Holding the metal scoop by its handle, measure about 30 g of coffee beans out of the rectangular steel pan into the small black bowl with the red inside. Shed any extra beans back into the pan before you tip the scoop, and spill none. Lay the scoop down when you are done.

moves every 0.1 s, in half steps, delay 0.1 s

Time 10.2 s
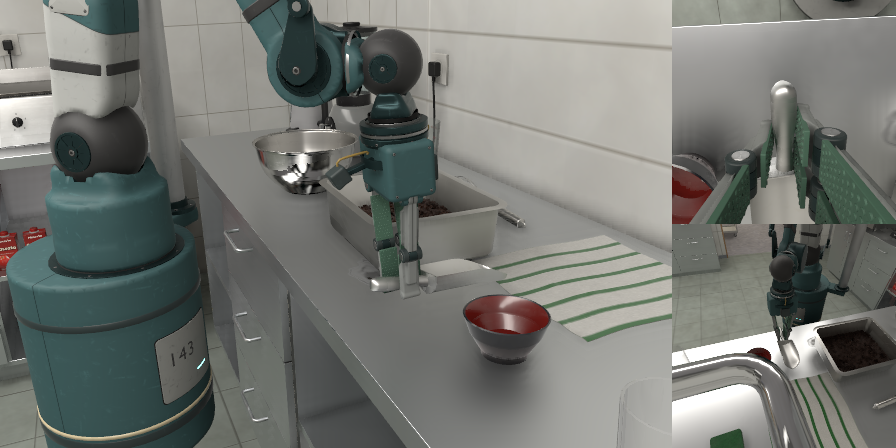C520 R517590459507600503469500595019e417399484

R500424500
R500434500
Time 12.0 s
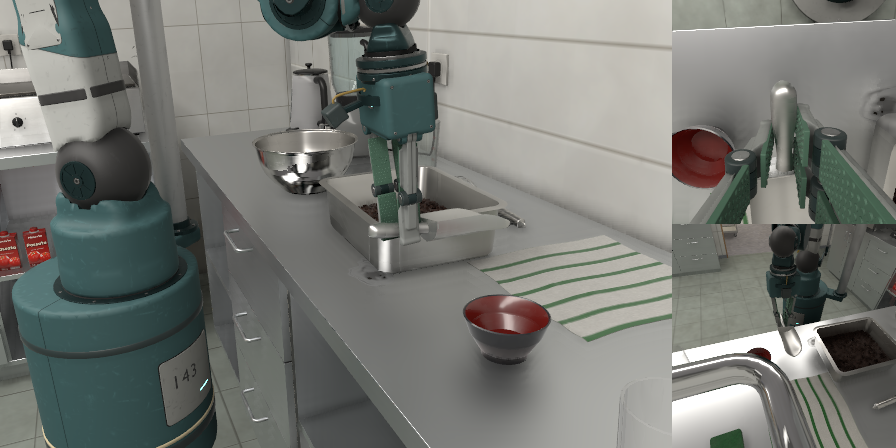C520 R517574459508600502469500595019e383414493

Re465544510
Re471542510
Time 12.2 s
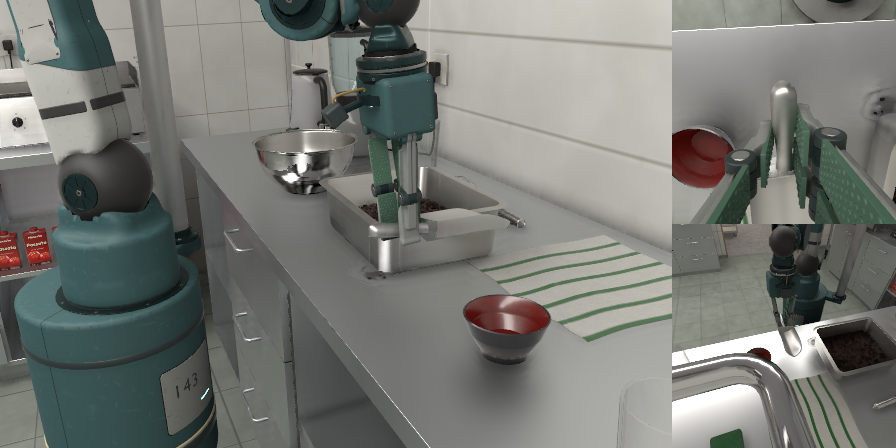C520 R517574459508600502469500595019e379419494

R500502500e475536508
Re479530506
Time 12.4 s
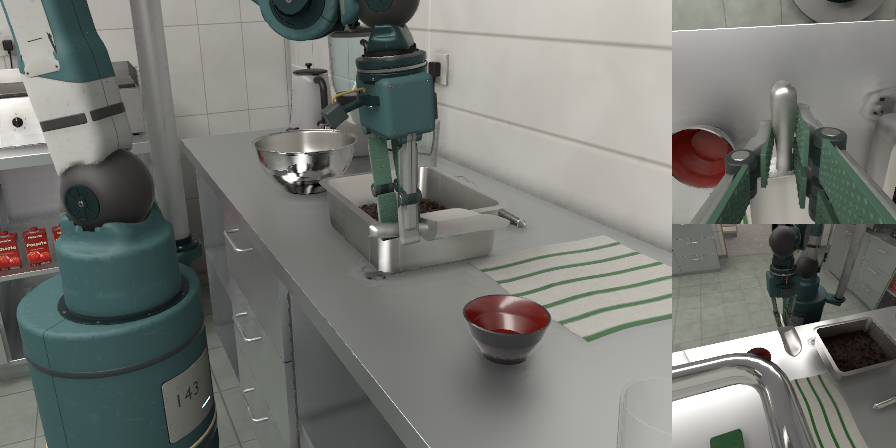C520 R517574459508600502469500595019e377423495

Re485524506
hold
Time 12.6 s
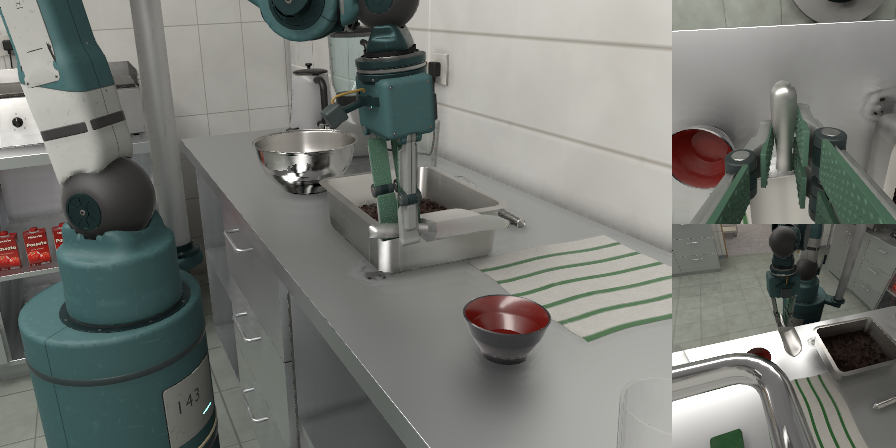C520 R517574459508600502469500595019e375426495

hold
hold
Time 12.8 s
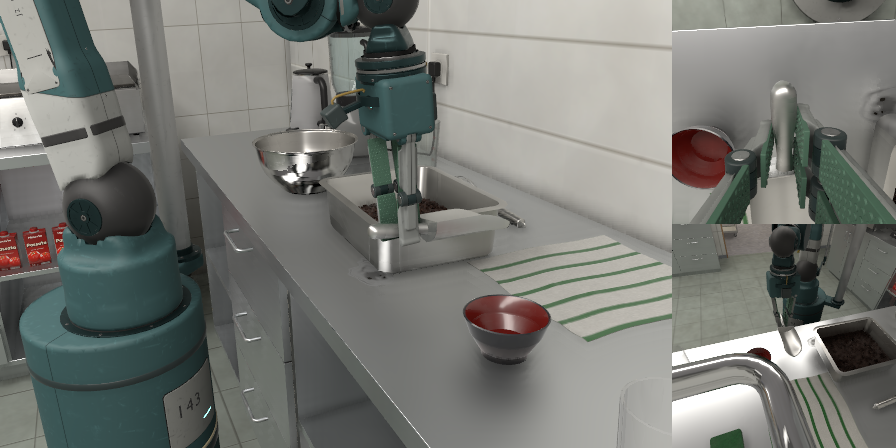C520 R517574459508600502469500595019e375426495

hold
hold
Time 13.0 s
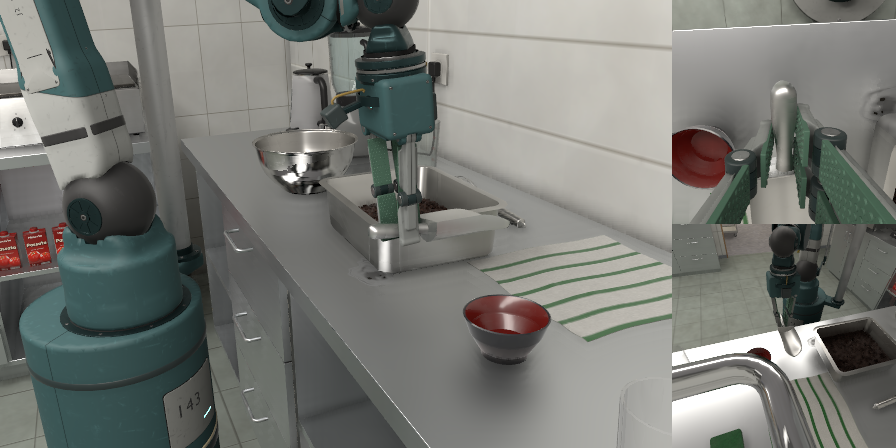C520 R517574459508600502469500595019e375426495

R500500503503484500500
R499500507504470501500
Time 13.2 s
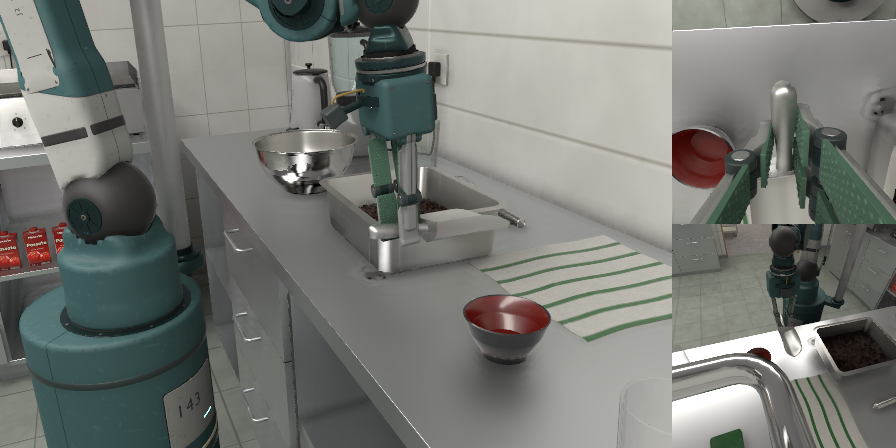C520 R517574460508600504461499592019e375426495

R501500508503466503500
R504498511503466503500
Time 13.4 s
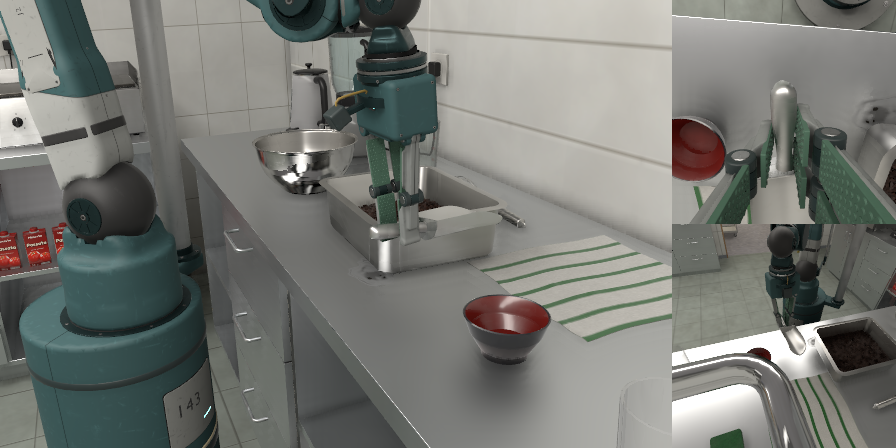C520 R517574460506600506452498588019e376426495

R507498511502464504500
R508498512502464504500
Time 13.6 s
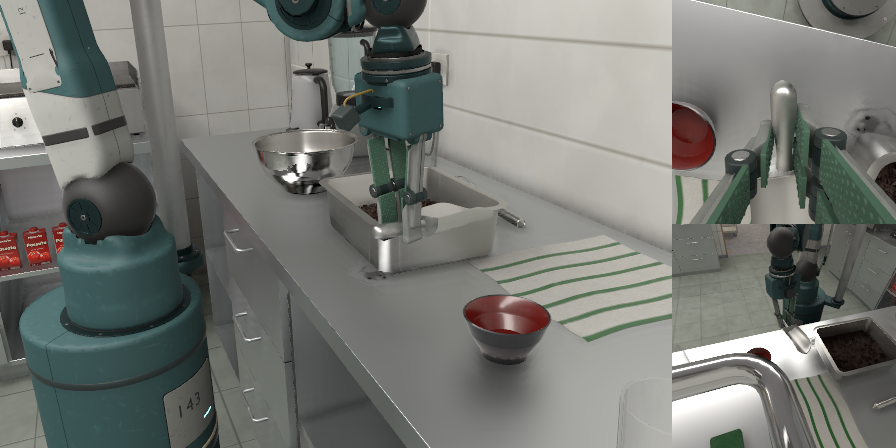C520 R517574462504600507440497580019e379426494

R513496516502466504500
R516494518502466504500
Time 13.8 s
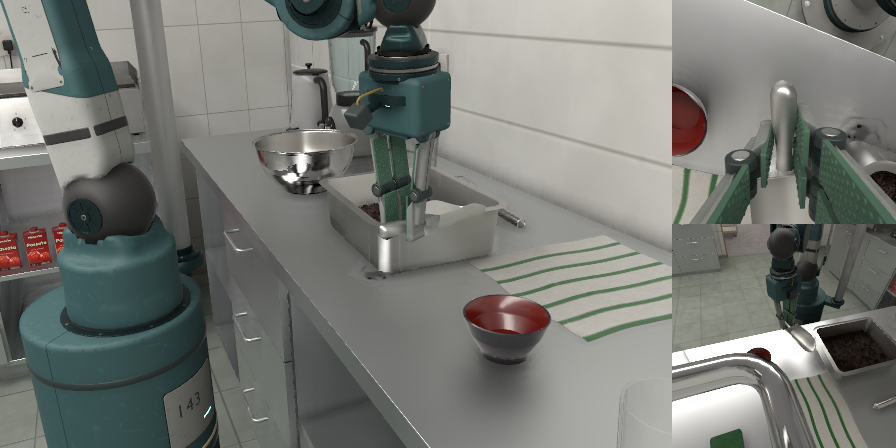C520 R519574463501600508430496571019e381425493

R518496523501466506500
R519496524501466506500
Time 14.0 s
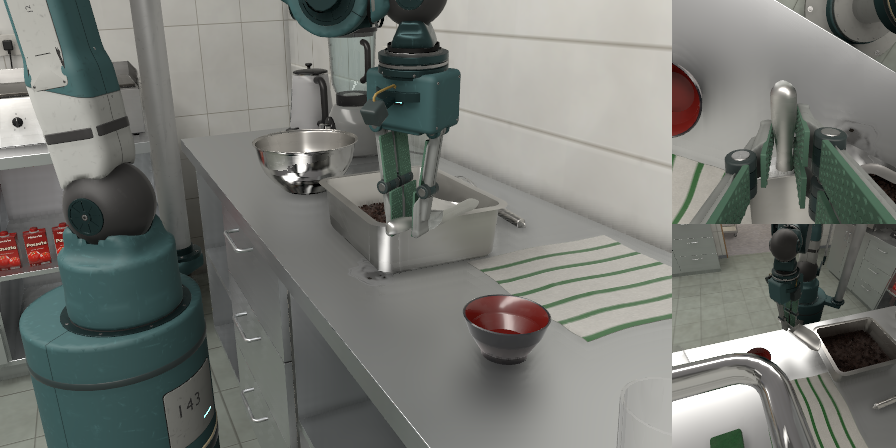C520 R521573466498600507421494561019e385424491

R522494526501466506500
R522492529499466504500
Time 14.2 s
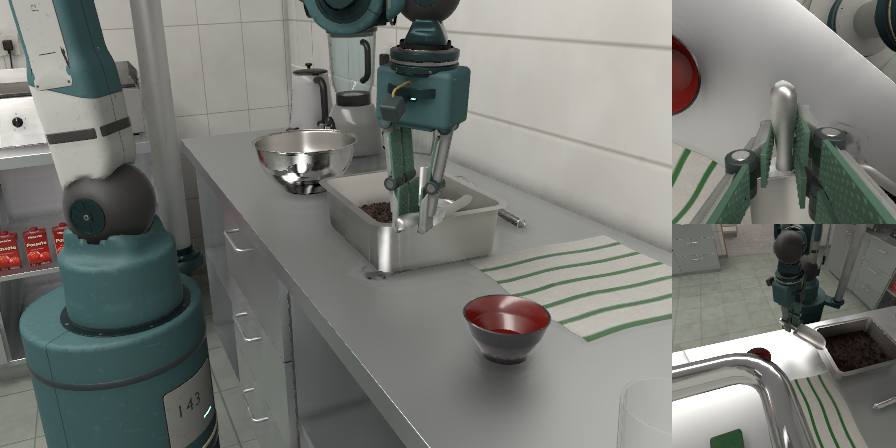C520 R523572469495600506414492550019e389424490

R524492533498466506500
R526490535496466505500
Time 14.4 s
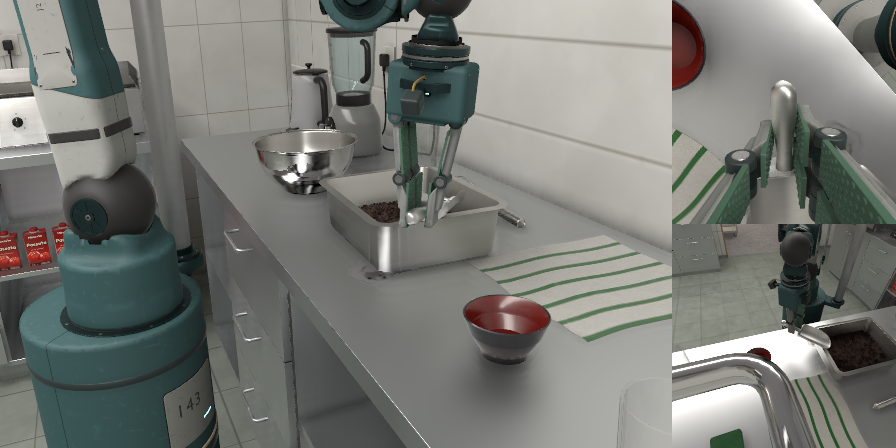C520 R526572472492600503408491538019e392424489

R528490539496466505500
R527488543496466505500
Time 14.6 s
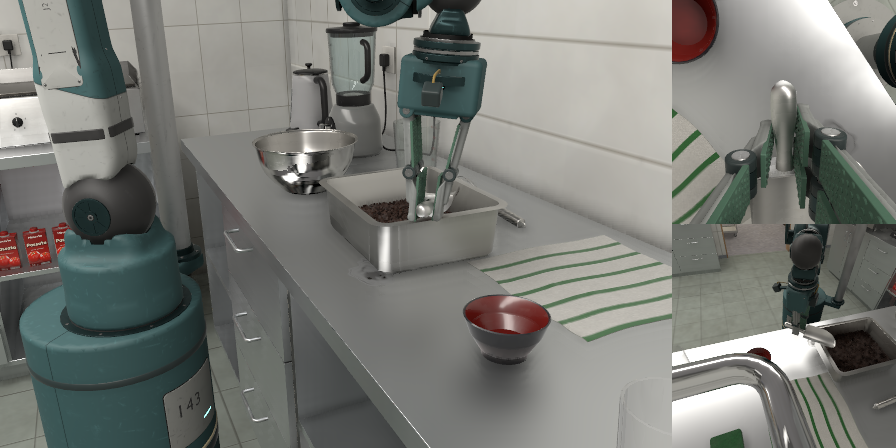C520 R529570477489599499404490525019e396423488

R527488546493466505500
R526486550492468504500
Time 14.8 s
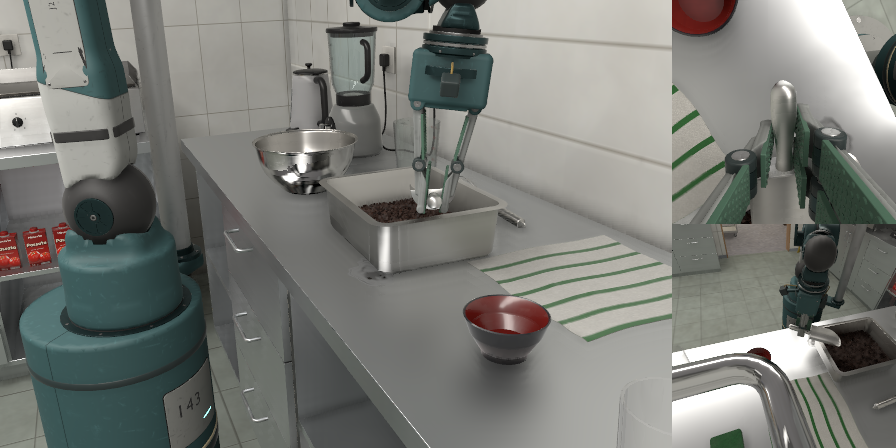C520 R532569482488599494401489513019e399423487

R526484553490468502500
R523482553489468501500
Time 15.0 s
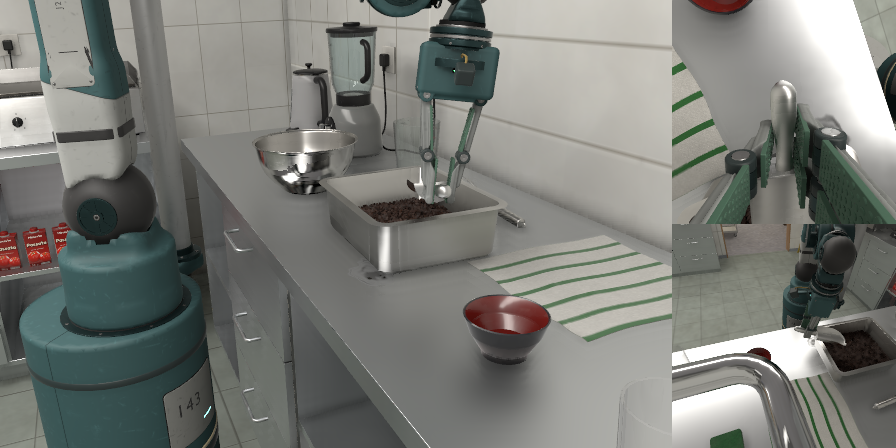C520 R534567488487598487401487501019e402423487

R521482556484470500500
R518480559481474497500
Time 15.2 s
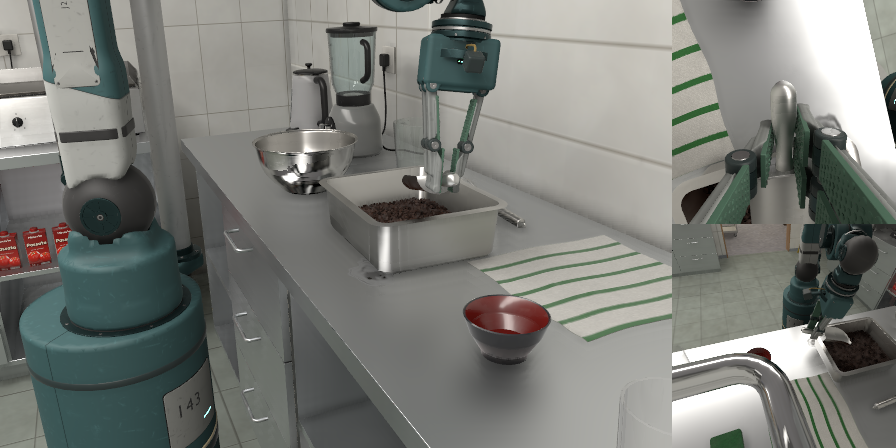C520 R537565496490597477402487487019e403423487

R514476558480476496500
R506474552475480495500
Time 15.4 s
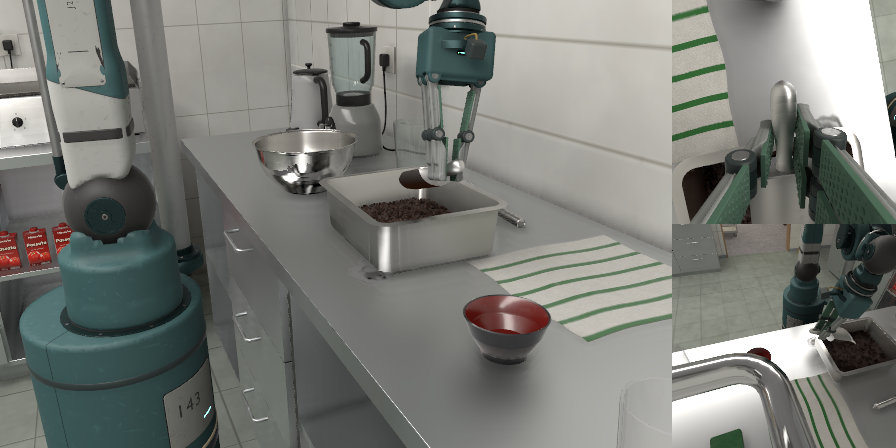C520 R538562501493595469403487481019e404423487

R498478546472488493500
R495484535474496491500
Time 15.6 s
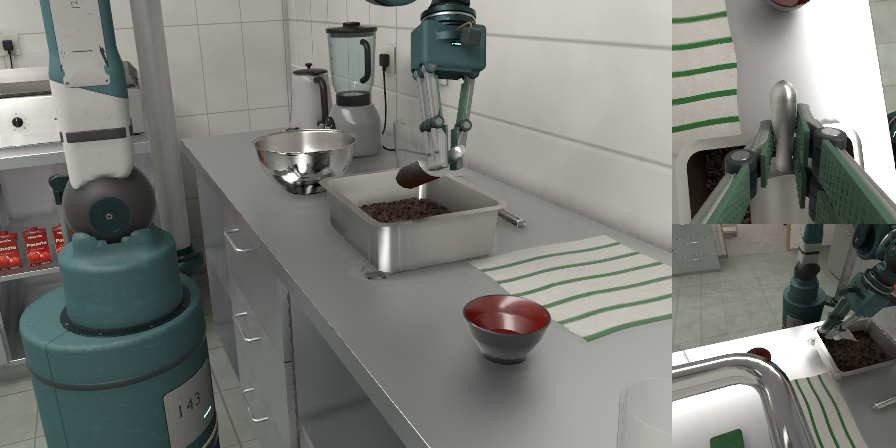C520 R538560506498591458403488478019e405423487

R496492517484498494500
R499498504
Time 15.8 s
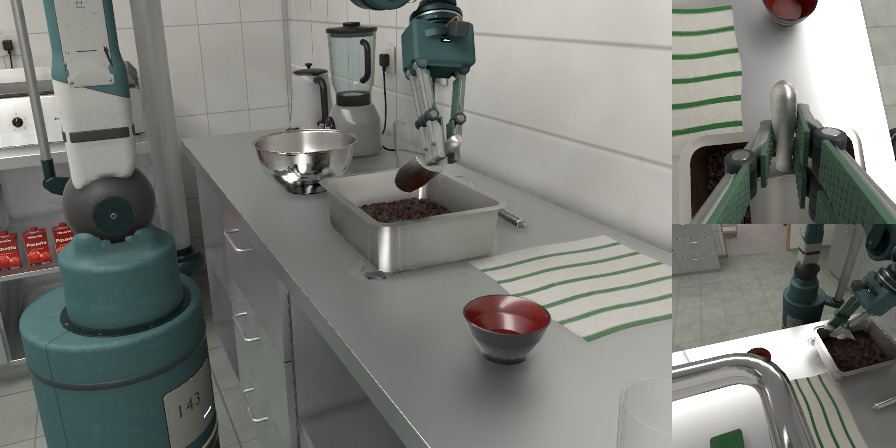C520 R538559508502587451403489477019e406423487

hold
hold
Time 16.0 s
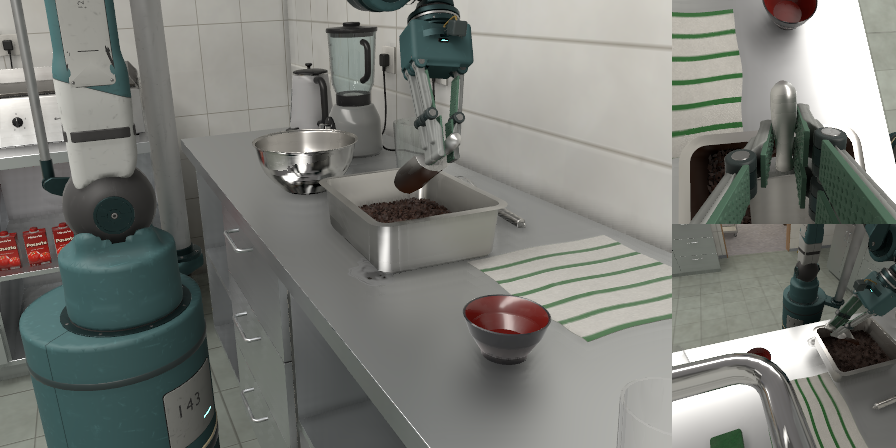C520 R538559508501587452403489478019e406423488

R495520512485500496500
R492542525474500491500
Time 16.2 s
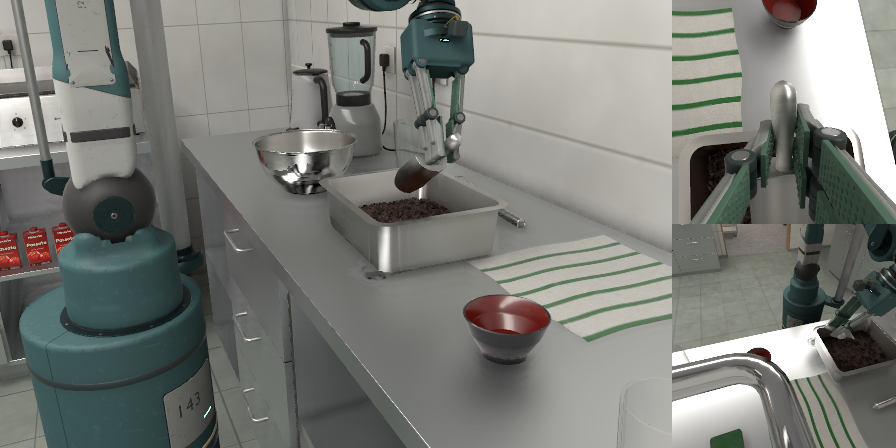C520 R537561509502586449403489478019e408423488

R493554528478500492500
R493558520491502498500
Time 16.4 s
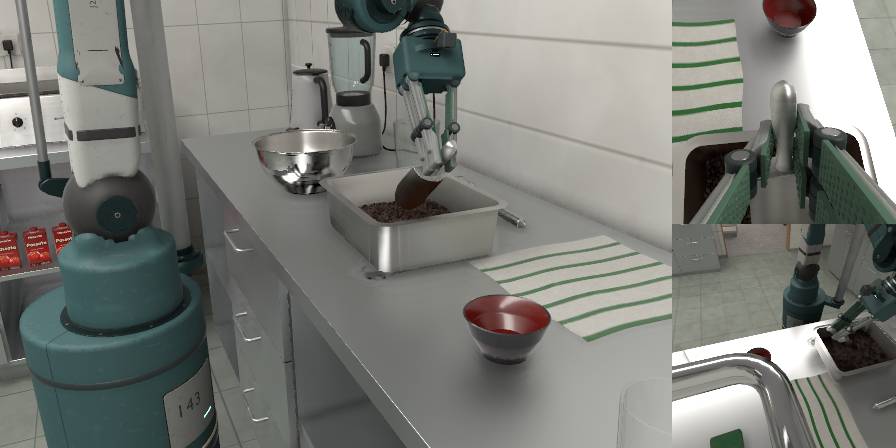C520 R536568512507579439403492479019e415424492

R494552516499502502500
R493542518
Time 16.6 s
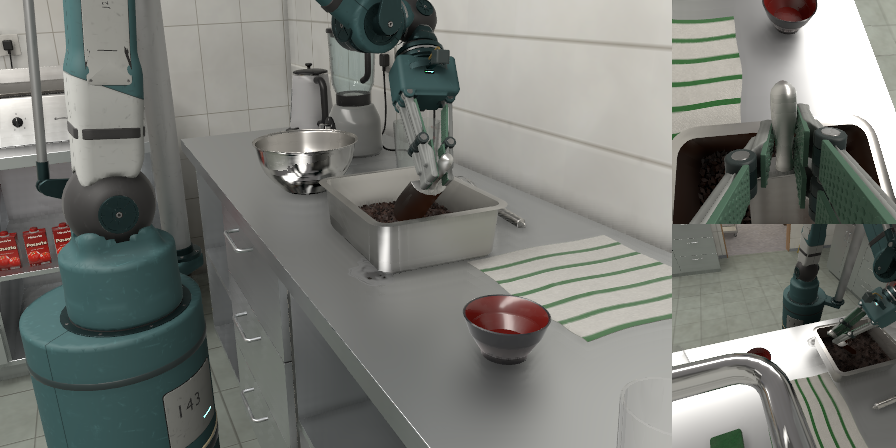C520 R536573514506578438403491479019e420424496

R492532522
R492526525504500501500
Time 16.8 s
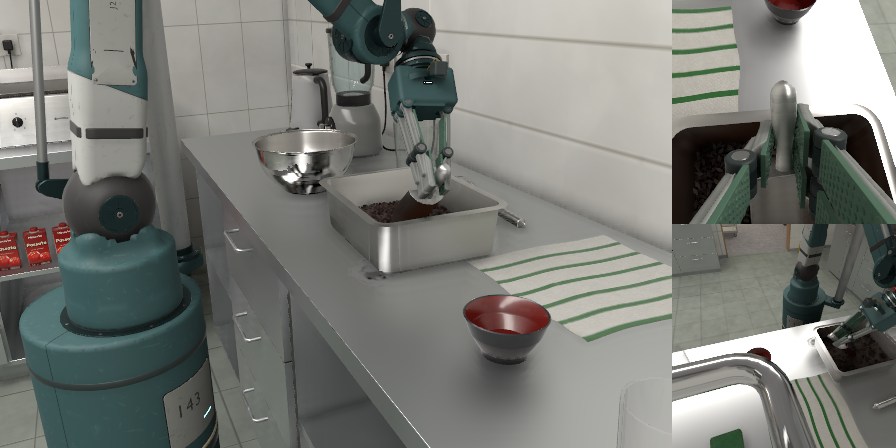C520 R535577517506579439403491479019e423425498

R491522526510500503500
R490520528516500506500
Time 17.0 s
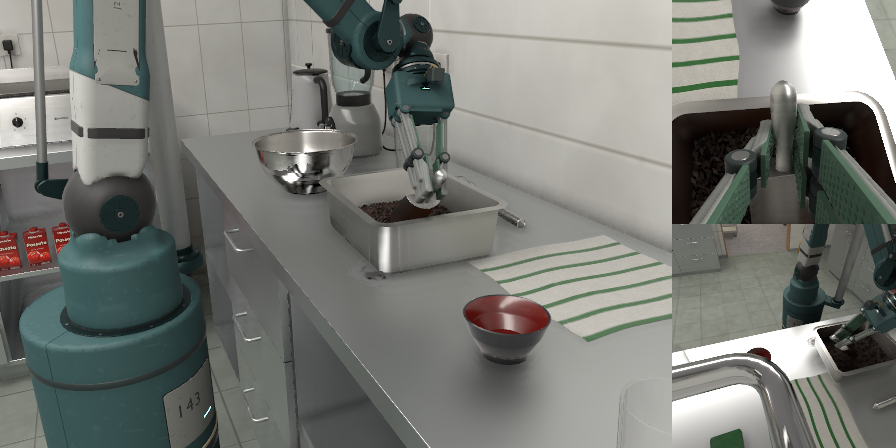C520 R534579519505580440403491479019e424425499

R490520528520500507500
R490520528520500507500
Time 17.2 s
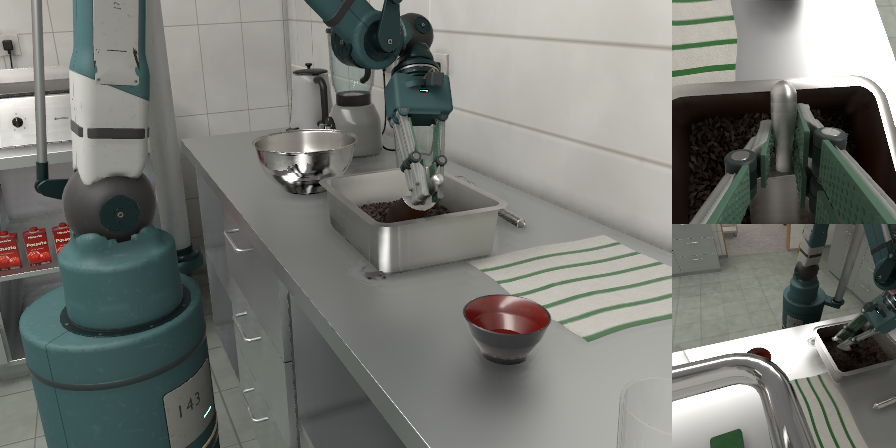C520 R533581522503584446403489478019e423425498

R490520528520500507500
R490520528519500505500
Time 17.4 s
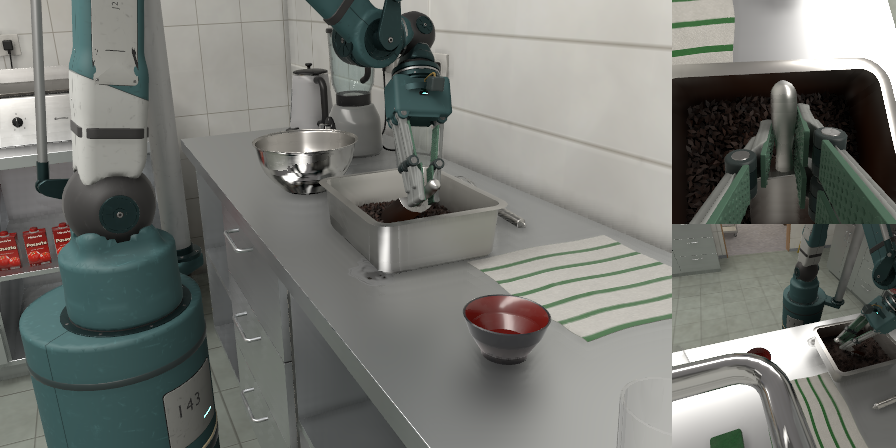C520 R531584526500589454403488478019e423425497

R491518526519500505500
R492518525518500507500
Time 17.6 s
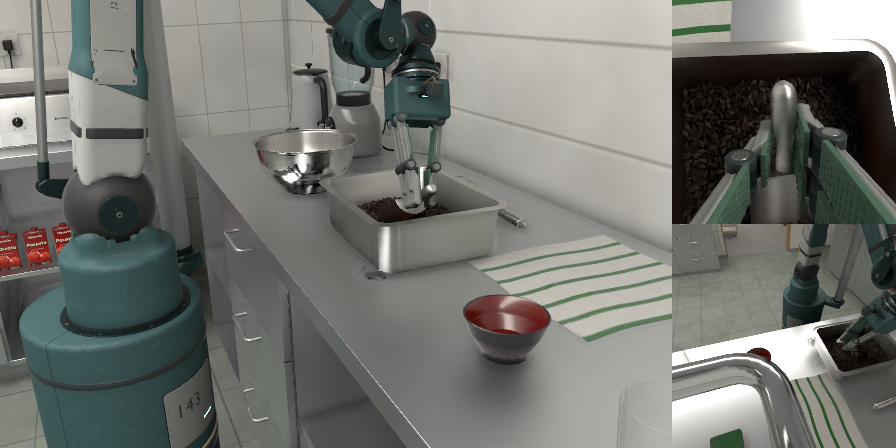C520 R531585528499591458403488477019e422424497

R492520525518500507500
R492520522518500507500
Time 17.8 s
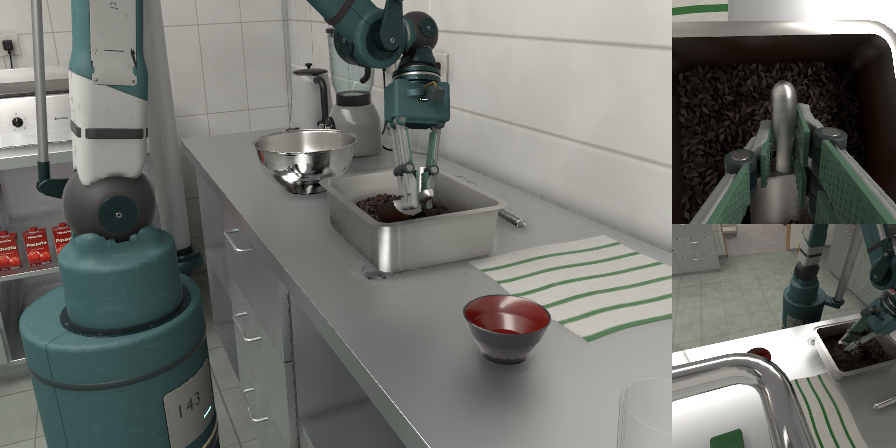C520 R530588531496593463404487476019e423425497

R495520512519500505500
R499522502522500505500
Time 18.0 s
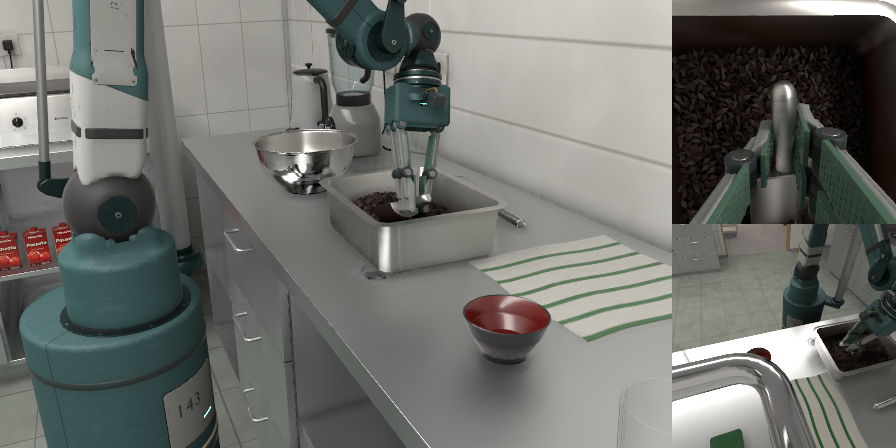C520 R529590532494595469404486475019e423425497

R502518494525500508500
R503510490524500509500
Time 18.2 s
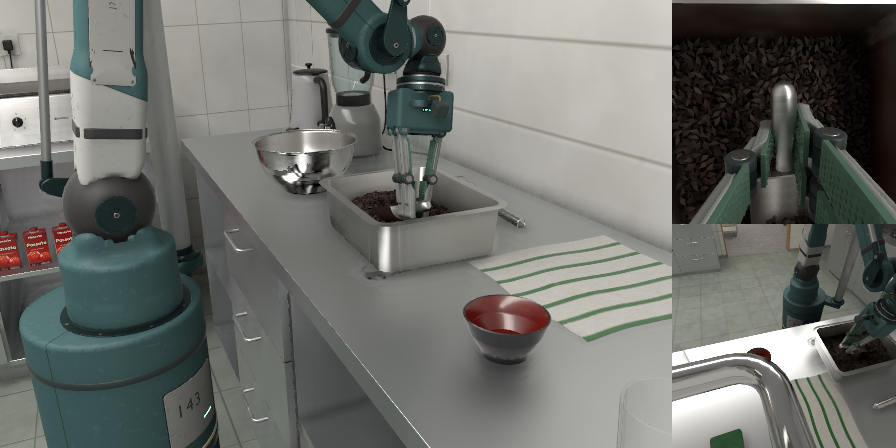C520 R529592532491597478405485474019e423425496

R505504488524502509500
R503502490525500508500
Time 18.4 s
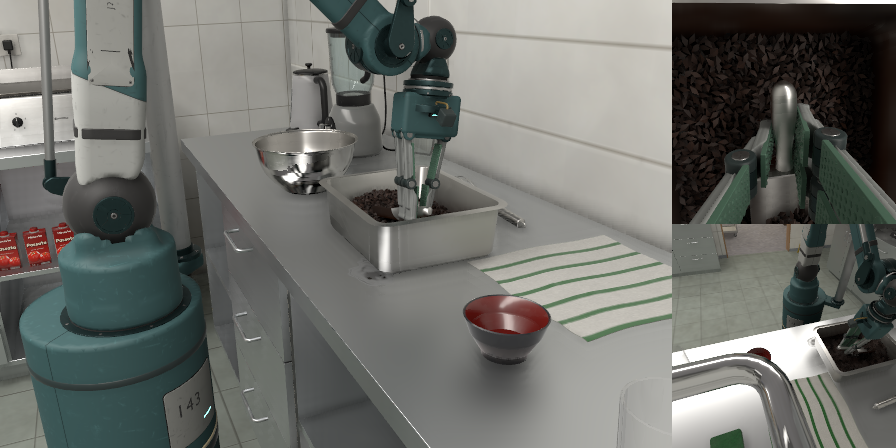C520 R530593530487598487405484473019e424424494

R505498488525500508500
R505488488525500508500
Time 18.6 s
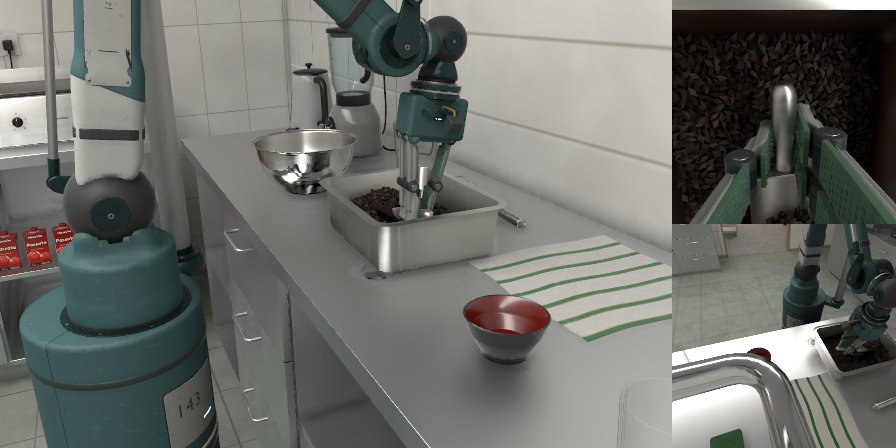C520 R530593529484599497406484471019e424424493

R504472485524500509500
R504456485522500508500
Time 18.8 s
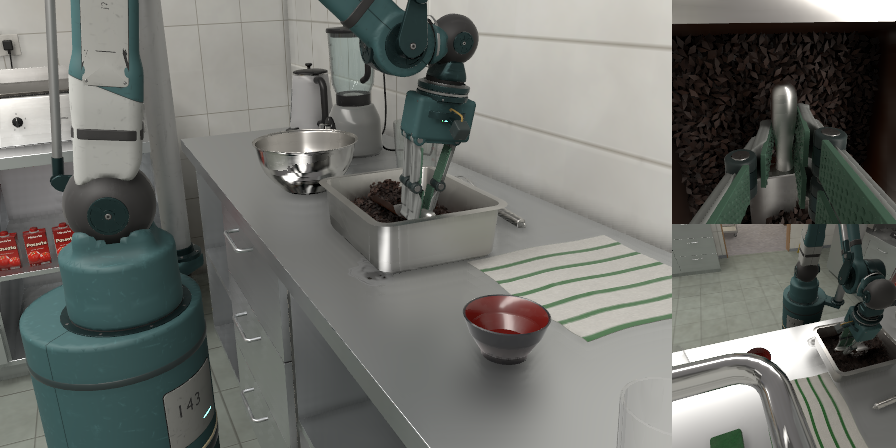C520 R531590528481598506406484469019e423424491

R506442484518500507500
R506438484512500505500
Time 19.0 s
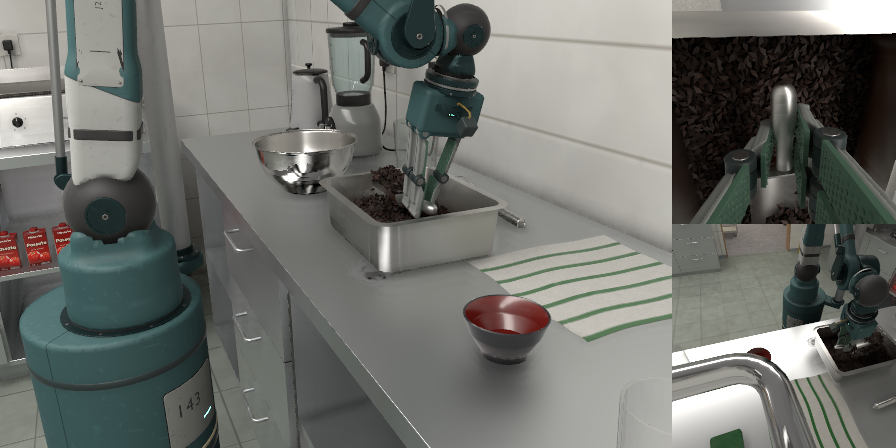C520 R532582525478596515407484468019e419424490

R503460490506500502500
hold
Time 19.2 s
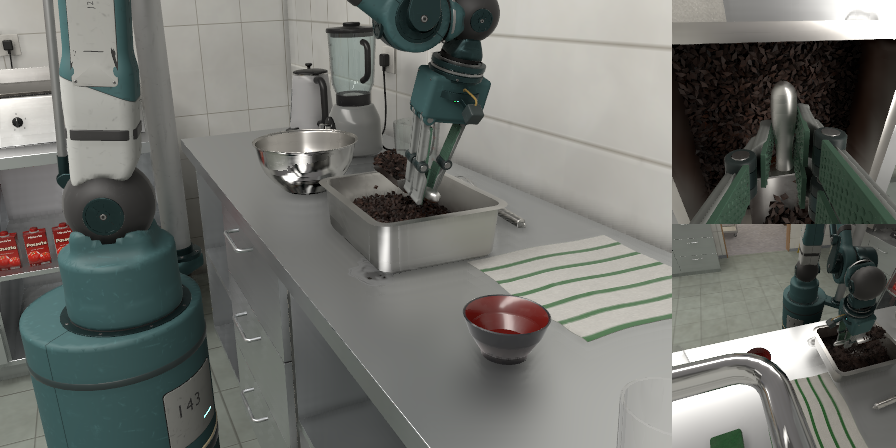C520 R532578525478596516407484468019e417424489

hold
R500500500
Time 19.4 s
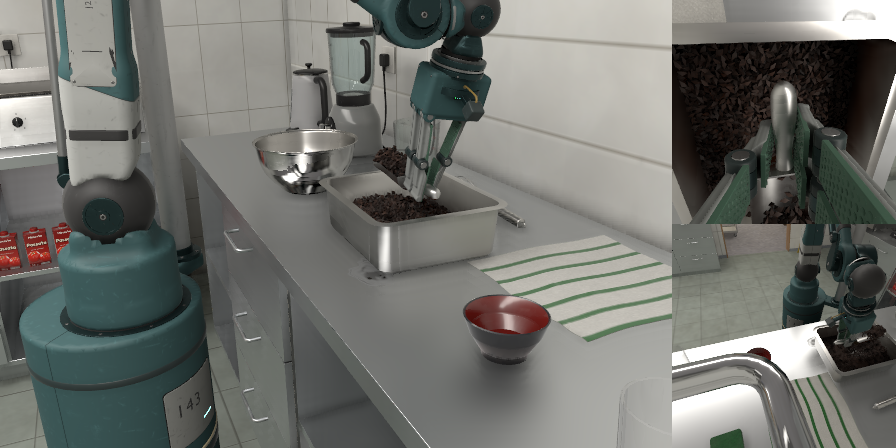C520 R532579525478596516407484468019e417424489

hold
hold
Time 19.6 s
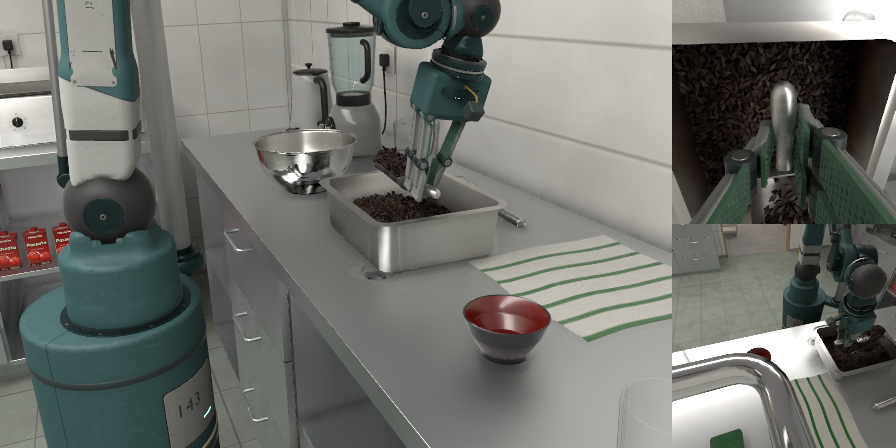C520 R532579525478596516407484468019e417424489

hold
hold
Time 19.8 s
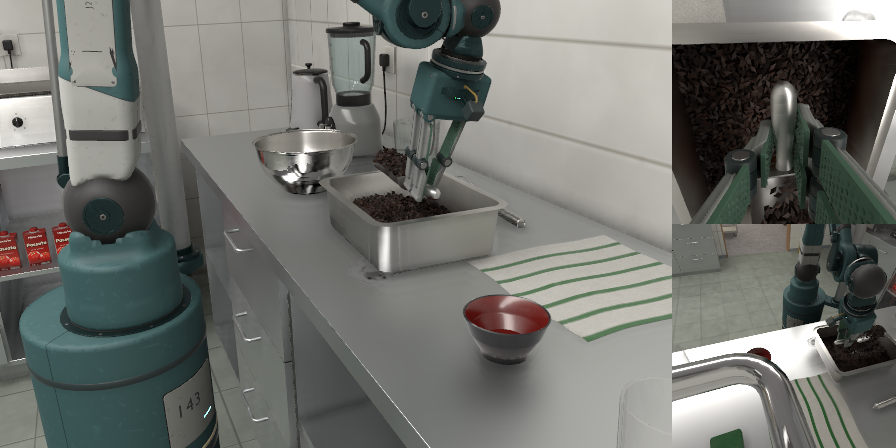C520 R532579525478596516407484468019e417424489

hold
hold
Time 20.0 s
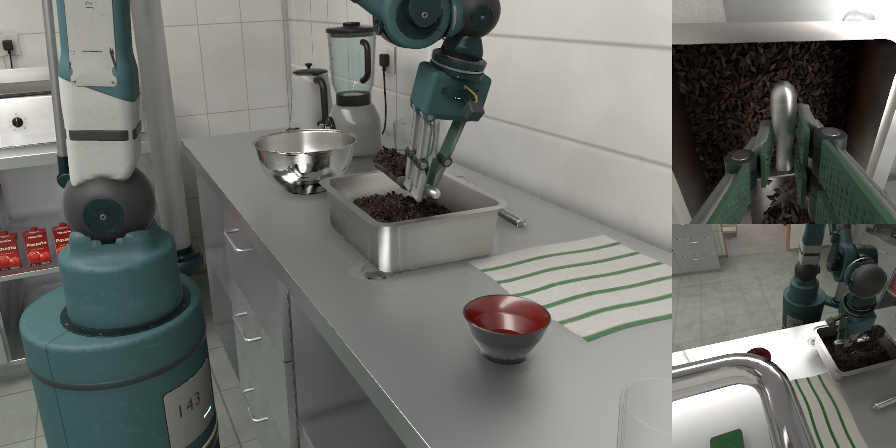C520 R532579525478596516407484468019e417424489

hold
hold
